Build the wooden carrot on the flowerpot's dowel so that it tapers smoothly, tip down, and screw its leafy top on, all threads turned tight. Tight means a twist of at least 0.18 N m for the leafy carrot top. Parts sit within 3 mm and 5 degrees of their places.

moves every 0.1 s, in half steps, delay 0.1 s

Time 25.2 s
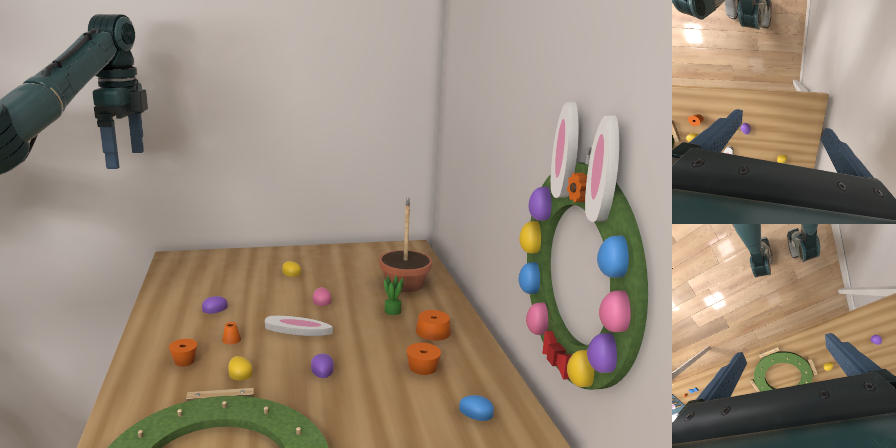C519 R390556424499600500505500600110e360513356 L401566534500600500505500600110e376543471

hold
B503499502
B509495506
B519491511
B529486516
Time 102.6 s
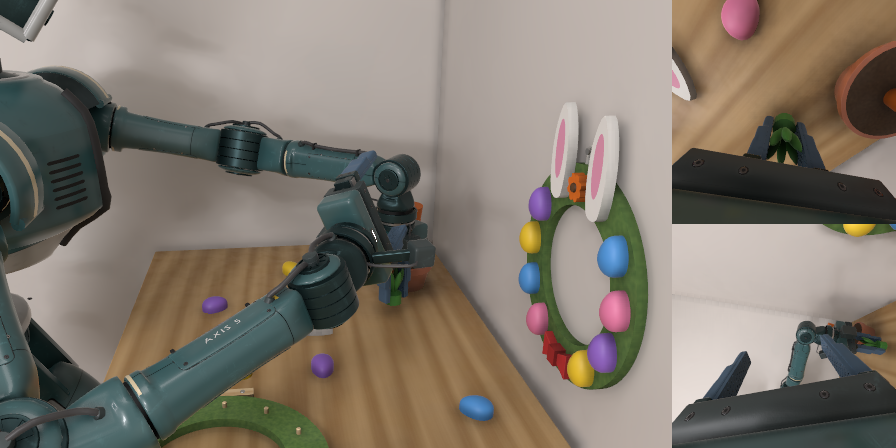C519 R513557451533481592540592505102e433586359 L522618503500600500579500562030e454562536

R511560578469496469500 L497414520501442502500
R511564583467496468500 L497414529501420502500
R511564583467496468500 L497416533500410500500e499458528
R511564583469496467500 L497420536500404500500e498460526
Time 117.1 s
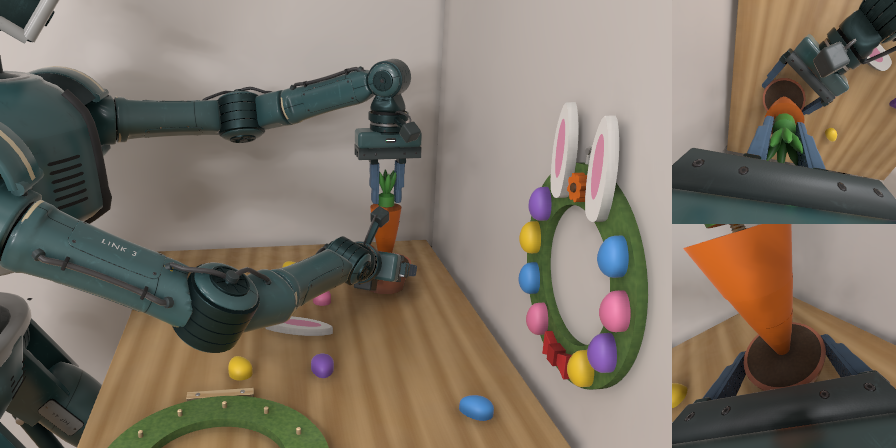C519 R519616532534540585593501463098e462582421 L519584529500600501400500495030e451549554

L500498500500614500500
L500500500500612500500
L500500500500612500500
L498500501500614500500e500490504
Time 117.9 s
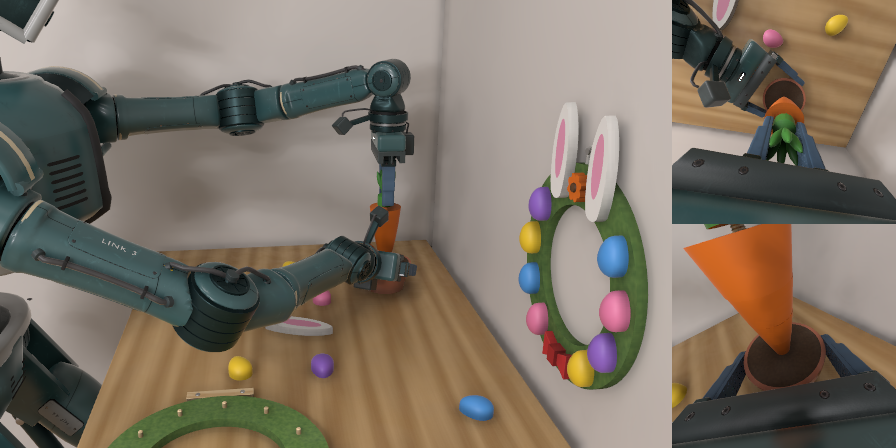C519 R519616532534541585593500463098e462582421 L519584529500600500515500599030e451547555

L498500501502614499500
L500500500502612499500e501492502
L500500500500614500500
L500500500500616500500
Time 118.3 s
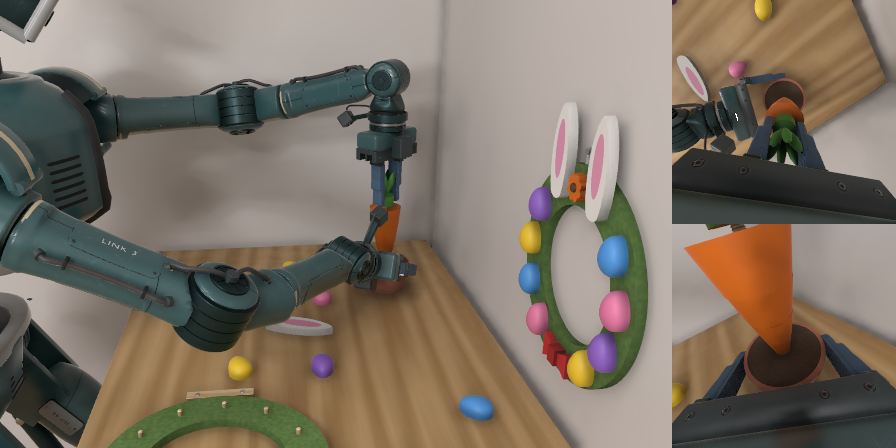C519 R519616532534541585593500463098e462582421 L519584529500600500577500563030e451546555

L498500501502614499500
L498500501502614499500e497490504
L501500502500614500500
L501500502500614500500
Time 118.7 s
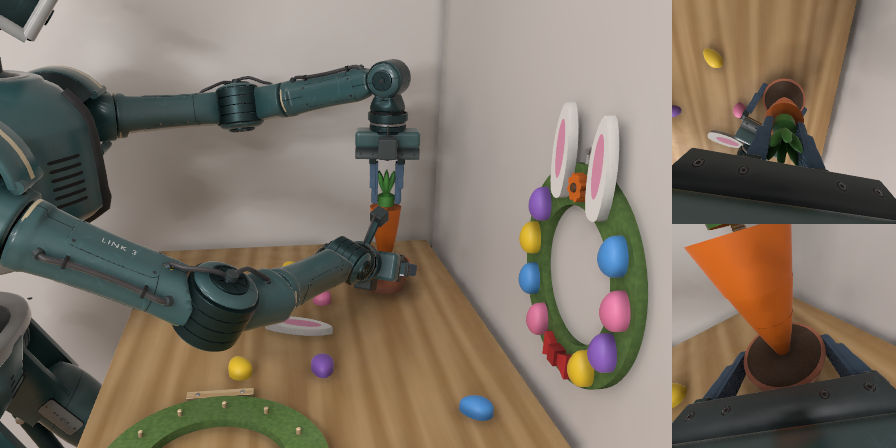C519 R519616532534540585593500463098e462582421 L519584529500600500599500483030e451545556

L500500500500614500500
L500500500500614500500
L500500500500614500500
L500500500500606500500
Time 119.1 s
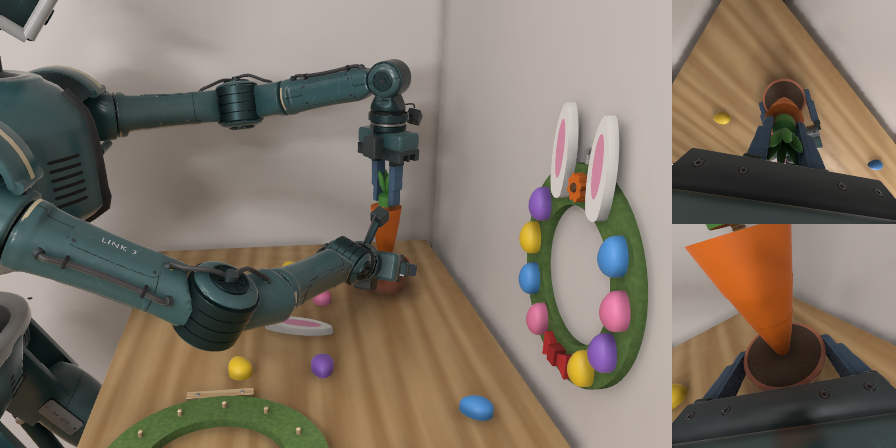C519 R519616532534540585593501463098e462582421 L519584529500600500544500410030e451544555

L498500501500592500500e497492504
L498500501500564500500
L500500500500530500500
hold
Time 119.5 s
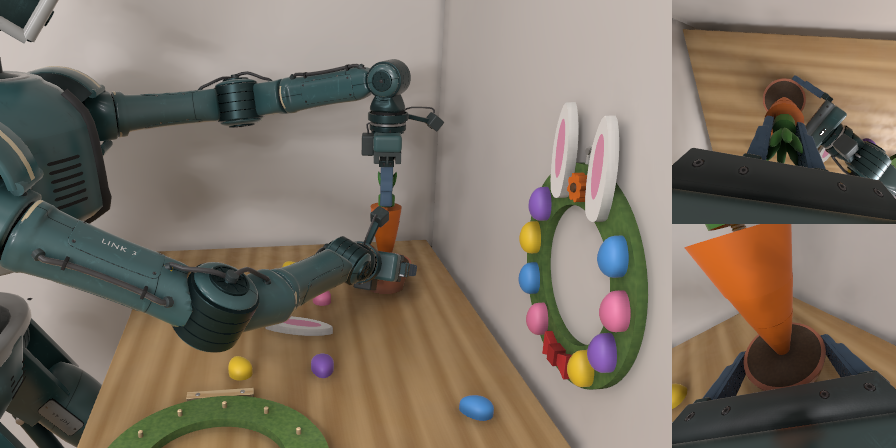C519 R519616532534540585593501463098e462582421 L519584529500600500488500401030e450544556

hold
L500500500500500500513
hold
hold
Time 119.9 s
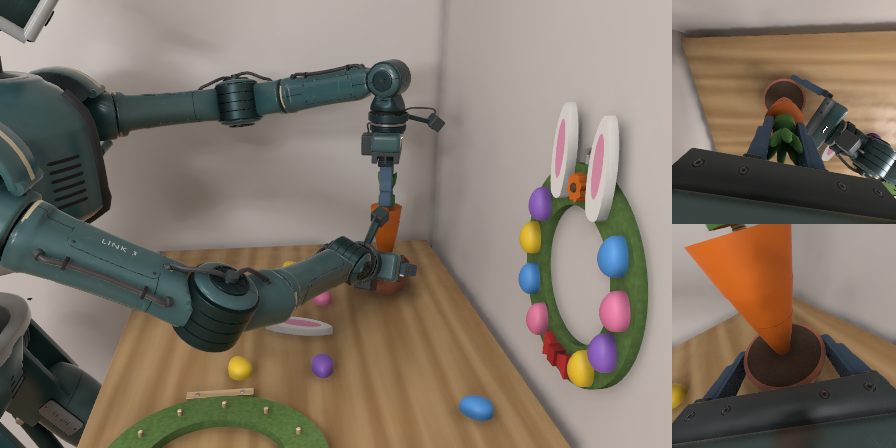C519 R519616532534540585593501463098e462582421 L519584529500600500486500401035e451543556

hold
L499498498500494500500
L499498498500468500500
L500500500500436500500
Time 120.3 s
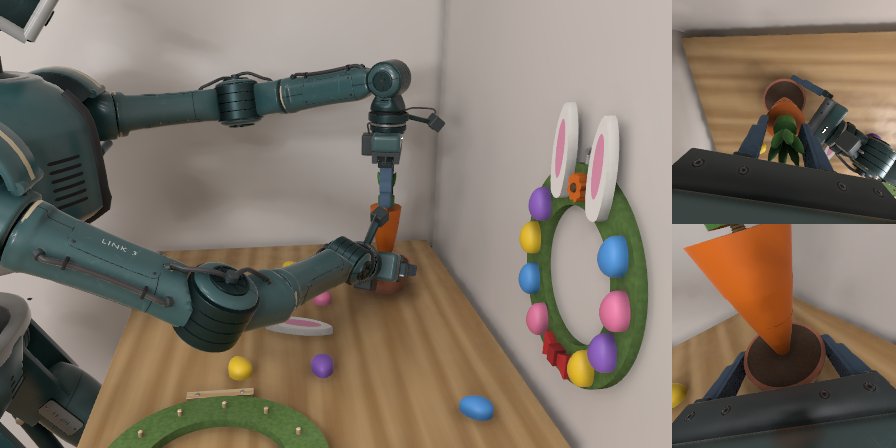C519 R519616532534541585593501463098e462582421 L519584529500600500491500400043e451544556

L498500501500410500500
L498500501500394500500
L500500500500386500500e498498501
L500500500500386500500
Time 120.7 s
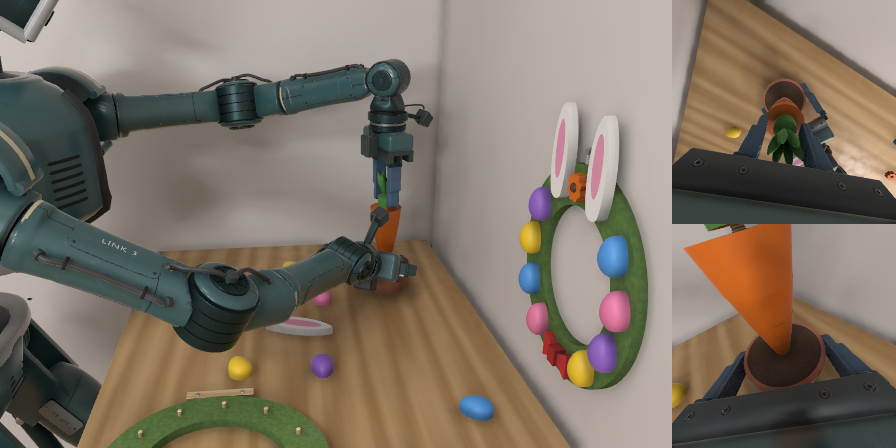C519 R519616532534541585593501463098e462582421 L519584530500600500556500417043e451544556

L500498500500384500500
L499500498500386500500
L499500498500386500500
L500500500498386501500
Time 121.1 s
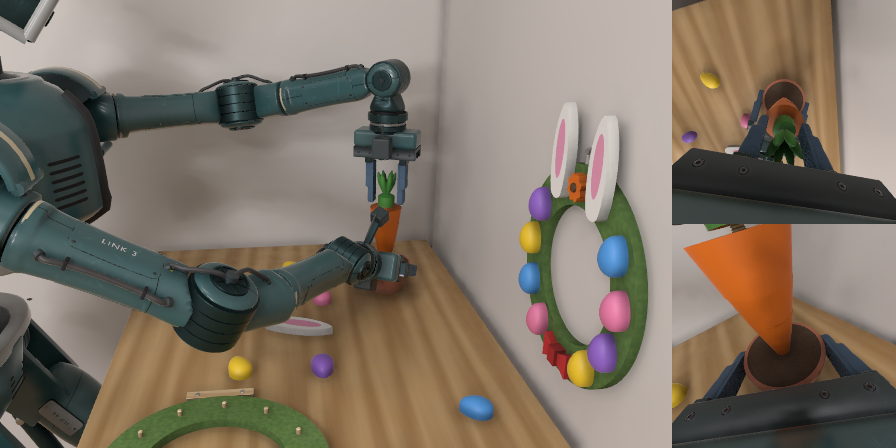C519 R519616532534541585593501463098e462582421 L519584529500600500597500477043e451545556

L500498500498386501500e501498497
L500500500501386502500
L500498500500384500500
L499500498500386500500
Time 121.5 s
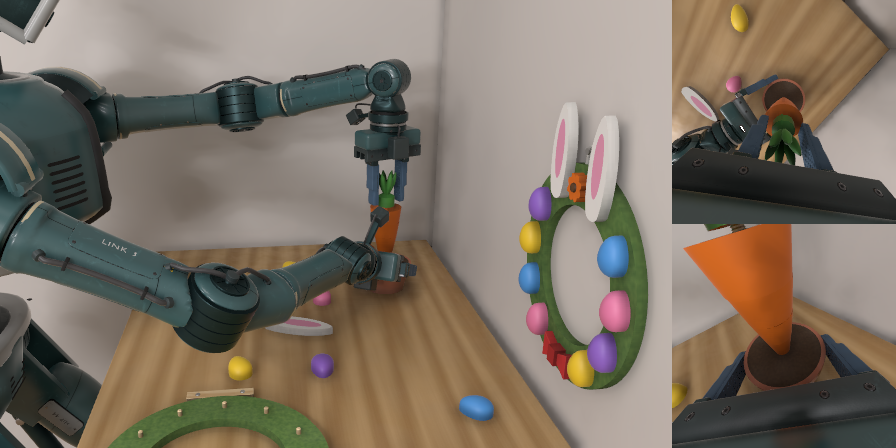C519 R519616532534541585593501463098e462582421 L519584529500600500576500565043e451546555

L498500501500386500500
L500500500500386500500
L500498500500386500500e500498500
L499498498500386500500
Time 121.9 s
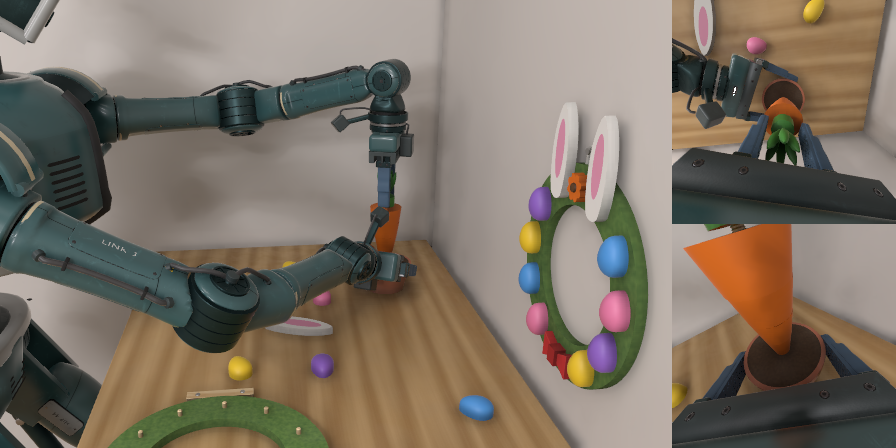C519 R519616532534541585593501463098e462582421 L519584530500600500512500599043e451547555

L500498500500386500500
L500500500498386501500
L498500501500386500500
L498500501500386500500
